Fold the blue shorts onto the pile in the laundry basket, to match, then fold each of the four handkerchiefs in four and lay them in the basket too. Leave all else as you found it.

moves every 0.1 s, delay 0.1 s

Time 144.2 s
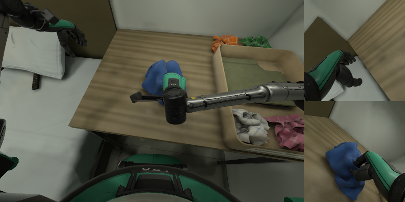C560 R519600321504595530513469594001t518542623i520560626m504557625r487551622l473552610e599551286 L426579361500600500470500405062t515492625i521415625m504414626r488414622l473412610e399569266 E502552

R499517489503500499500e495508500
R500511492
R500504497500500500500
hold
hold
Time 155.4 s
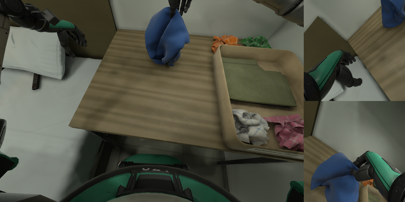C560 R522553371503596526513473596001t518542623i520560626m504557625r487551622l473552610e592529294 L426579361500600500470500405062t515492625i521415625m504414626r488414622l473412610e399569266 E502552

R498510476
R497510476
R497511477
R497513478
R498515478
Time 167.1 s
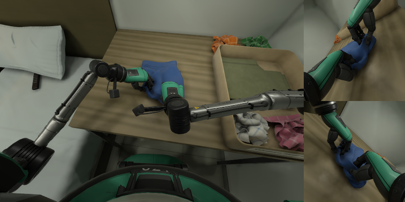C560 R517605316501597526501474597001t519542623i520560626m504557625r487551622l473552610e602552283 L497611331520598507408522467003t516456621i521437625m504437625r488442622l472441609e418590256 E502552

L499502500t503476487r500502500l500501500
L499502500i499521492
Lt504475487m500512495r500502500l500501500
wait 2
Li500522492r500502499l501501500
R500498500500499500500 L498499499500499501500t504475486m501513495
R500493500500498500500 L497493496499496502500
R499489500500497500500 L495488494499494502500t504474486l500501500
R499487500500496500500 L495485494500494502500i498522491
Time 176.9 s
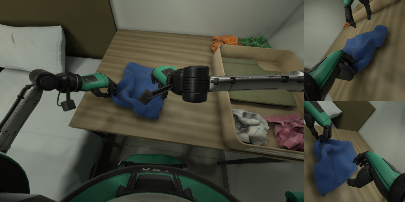C560 R510591317495599513462486592057t515511625i521583626m504583626r487584622l472586609e608542281 L459606320511599508420513442001t516456621i522439626m505439626r488447622l473446609e399581230 E502552

hold
R500500501 L500499501
R500500502 L500499502 B499500500
R499499504 L499500503 B496499500
R499499505 L499500505 B494499500
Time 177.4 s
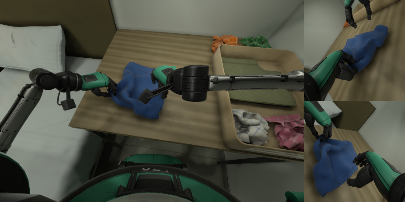C560 R510592318495599513462486592057t515511625i521583626m504583626r487584622l472586609e608542281 L459606321511599508419513442001t516456621i522439626m505439626r488447622l473446609e399581231 E502552

R499499506 L499499506 B492499500
R499499508 L498499508 B491498500
R498500511 L498500510 B489498500
R498500512 L498499513 B488498500
R498500513 L498500513 B486497500
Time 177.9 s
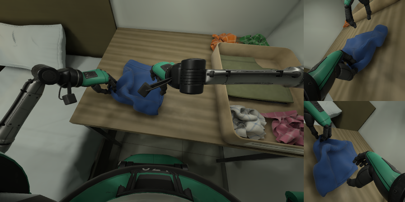C560 R509592322495599513462486592057t515511625i521583626m504583626r487584622l472586609e607542283 L458606325511599508419513442001t516456621i522439626m505439626r488447622l473446609e399581235 E502552

R497499514 L498500514 B485497501
R498499515 L498499514 B485497501
R498499515 L497499515 B484497500
R498500516 L497500516 B484497500
R498499515e496496504 L498499515 B484497500
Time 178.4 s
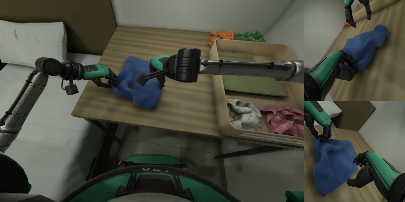C560 R508592330495599513463486592057t515511625i521583626m504583626r487584622l472586609e605542285 L457606333511599508419513442001t516456621i522439626m505439626r488447622l473446609e400581242 E502552

R498499515e496496504 L497499514e506503512 B485497500
R498500515e496498504 L498500514 B485497500
R498501513e496500503 L498500514 B486497500
R498499512e496499503 L498499513 B487497500
R498499510 L498499510 B489498500
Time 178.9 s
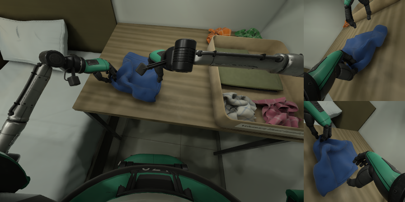C560 R507592338495599513462486592057t515511625i521583626m504583626r487584622l472586609e602541287 L456606341511599508419513442001t516456621i522439626m505439626r488447622l473446609e403582249 E502552

R498500509 L498500508 B490498500
R499500508 L498500508 B492499500
R499500506 L499500506 B494499500
B496499500
R500500502 L500500502
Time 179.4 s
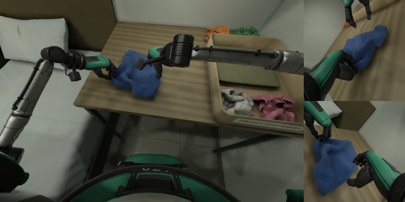C560 R506592342495599513462486592057t515511625i521583626m504583626r487584622l472586609e601541288 L455606345511599508420513442001t516456621i522439626m505439626r488447622l473446609e404582253 E502552

hold
hold
hold
hold
R496502490501503500500t500498500i500501500m500502500r500501500l500501500
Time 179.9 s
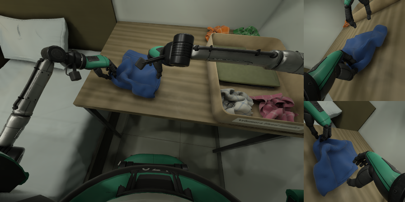C560 R506592343495599513462486592057t515511625i521583626m504583626r487584622l472586609e601541288 L455606345511599508420513442001t516456621i522439626m505439626r488447622l473446609e405582252 E502552

R492505480502506501500t500497500i500503500m500503500r500503500l500502500
R490506475503508501500
R490505476504508501500t500498500i500503500m500502500l500502500
R490506476503508501500r500501500
R491507477503507501500e487509505
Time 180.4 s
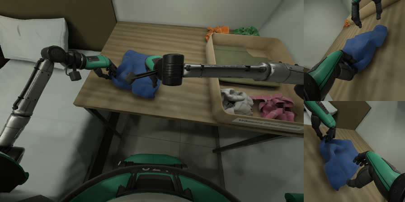C560 R502594333495598518474481595063t515508625i521586626m504586626r487586622l472589609e598545288 L455606345511599508420513442001t516456621i522439626m505439626r488447622l473446609e405582252 E502552

R494513484502504500500
R498519493
R499523497
R500523497
R500518498
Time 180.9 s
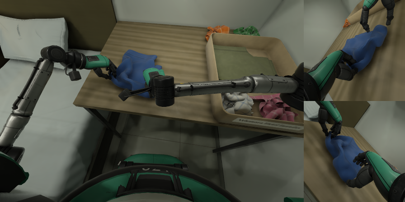C560 R500603327496598521479479595064t515508625i521587626m504586625r487587622l472589609e594551289 L455606345511599508420513442001t516456621i522439626m505439626r488447622l473446609e404582252 E502552

R500512498
R500510499
R500509500e498501500
R500509500
R500508500
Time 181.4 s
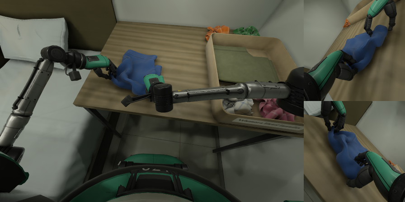C560 R500609326496598521479479595064t515508625i521587626m504586625r487587622l472589609e593554288 L455606345511599508420513442001t516456621i522439626m505439626r488447622l473446609e404582252 E502552

R500506499
hold
Rt501499500
hold
Rt501501500i500498500m500498500r500499500l500499500
R500502501500501500500t501503500i500499500m500499500r500495500l500494500
Rt501509500i500496500m500497500
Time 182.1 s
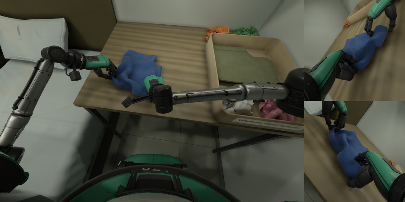C560 R500611326495598520479479595064t514508624i521587626m504586626r487587622l472589609e593555288 L455606345511599508420513442001t516456621i522439626m505439626r488447622l473446609e405582253 E502552

Rt502516499i500493500m500496499r500496500
Rt502516499i500493500m500495499r500497500l500498500
Rt501515498i500491499m500493499r500495500l500496500
R500501500t500507499i500493499m500493500r500493500l500493500
Rt500502500m500494500r500492500l500493500
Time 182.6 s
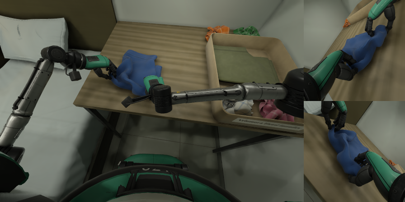C560 R500611327496598520479479596041t516524623i521579626m504580625r487580622l473582609e593555288 L455606345511599508420513442001t516456621i522439626m505439626r488447622l473446609e405582252 E502552

Rt500498500m500497500r500495500
R500500500t499493501i500501500m500501500r500501500l500502500
Rt499488501i500504500m500505500r500507500l500507500
Rt499488501i500505500r500508500l500507500
Rt500490501i500505501m500504501l500505500
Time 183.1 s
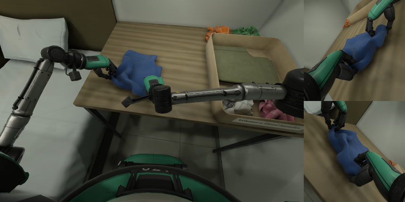C560 R500612327496598520479479596041t515522624i521577625m504577625r487576622l473579609e593555288 L455606345511599508420513442001t516456621i522439626m505439626r488447622l473446609e405582252 E502552

Rt500491501
Rt500492500i500501500
Rt500492500
R501502500t500494500i500497500m500498500r500498500l500498500
hold
R500502500t500499500i499500500m500499499r500496500l500496500
R500502501t500510499i500495499m500497499r500495500l500495500
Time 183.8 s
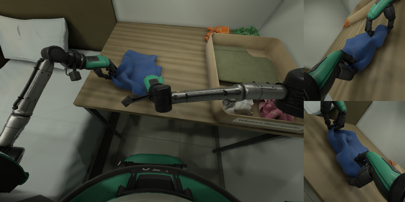C560 R500611327495598520480479596051t515514624i521580626m504580626r487580622l473582609e593555288 L455606345511599508420513442001t516456621i522439626m505439626r488447622l473446609e405582253 E502552

Rt501520497i500491499m500495499r500495500
Rt502526495i500488498m500494499
Rt501516497m500494499r500496500l500496500
Rt500504500i500493500m500495500r500494500l500494500
Rt499497501i500496500r500494500l500494500
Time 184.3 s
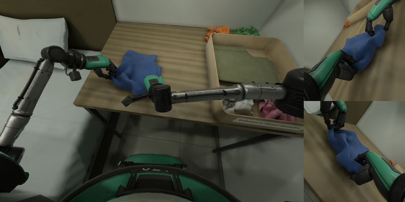C560 R500612328496598520480479596022t516536621i521572624m504574624r487574622l473577609e593555288 L455606345511599508420513442001t516456621i522440626m505439626r488447622l473446609e405582252 E502552

Rt499493502i500499500m500499500r500498500l500498500
Rt499489502i500502500m500502500r500503500l500504500
R500501500t499486503i500505501m500504501r500506500l500507500
Rt500489502m500504501r500506500
Rt500493501i500504501m500503501
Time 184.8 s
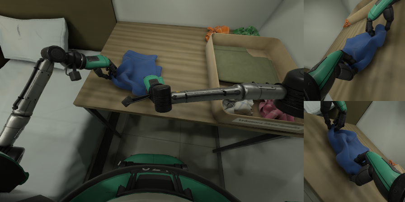C560 R500612327496598520479479596033t515525624i521573625m504573625r487573622l473575609e593555288 L455606345511599508420513442001t516456621i522440626m505439626r488447622l473446609e405582252 E502552

Rt500493500m500503500
Rt500493500i500502500m500502500
Rt500492500
Rm500499500
Rt500497501i500498500m500498500r500498500l500498500
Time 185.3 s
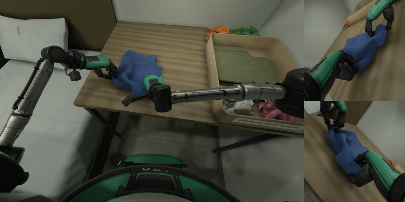C560 R500612328495598520480479596042t515520624i521576626m504577625r487576622l473578609e593555288 L455606345511599508420513442001t516456621i522440626m505439626r488447622l473446609e405582253 E502552

Rt500503500i500497499m500499500r500494500l500495500
Rt501511499i500493499m500498500
Rt501519496i500490498m500496499l500496500
R500501501t502521495i500489498m500494499r500498500l500497500
R500500501t501515496i499489498m500494499r500497500l500496500
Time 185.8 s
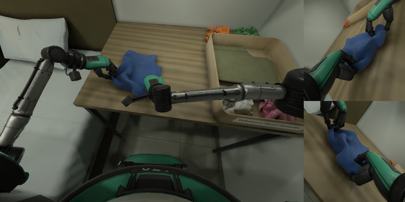C560 R500612328496598520480479596025t516532622i521571625m504573625r487571622l473573609e593555288 L455606345511599508420513442001t516456621i522440626m505439626r488447622l473446609e405582252 E502552

Rt500506499r500496500l500496500
R500501500t500499501i500494499m500497500r500495500l500496500
R500501501t499497502i500495500r500496500l500496500
Rt500496502i500496500r500496500l500496500
Rt499496501i500498500
